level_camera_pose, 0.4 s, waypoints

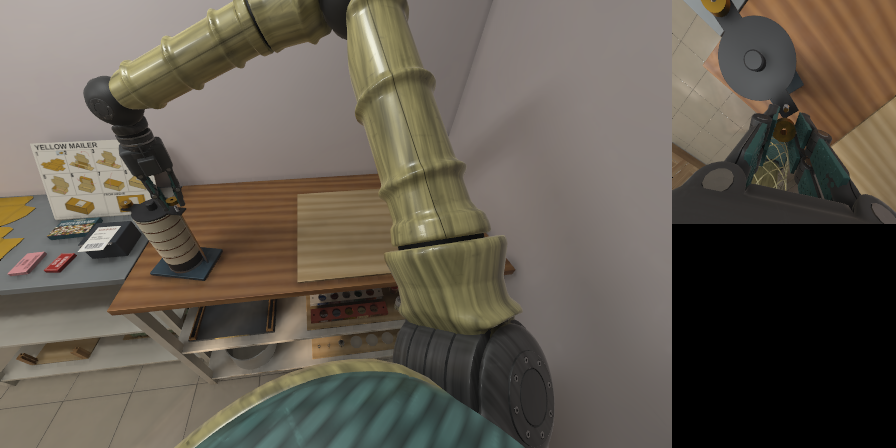R -426 378 502, -1 100 0, 83 1 56, 24. Base. Head -44 43. Camera 676, 0 68 73, 100 0 0
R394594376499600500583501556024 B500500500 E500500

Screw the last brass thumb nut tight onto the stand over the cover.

R390598379499600500583500556000
